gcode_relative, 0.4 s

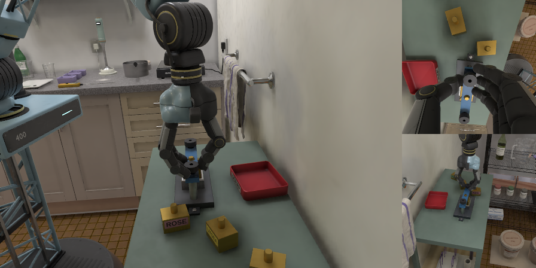R 674 -128 108, -1 0 -100, -95 -32 1, 26, tips 0 -23 175, 30 17 176, 0 26 178, -30 18 176. Camera 819 -663 403, -21 90 -38, 98 20 -5

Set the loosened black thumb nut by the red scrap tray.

G91 G1 X-0.8 Y0.3 Z0.1 A0.3 B-0.1 C40.5 S11.2
M100 (thumb) 0.0 -3.2 1.9
M100 (index) 0.0 1.1 0.2
M100 (middle) 0.0 1.0 0.1
M100 (ring) 0.0 0.5 0.7
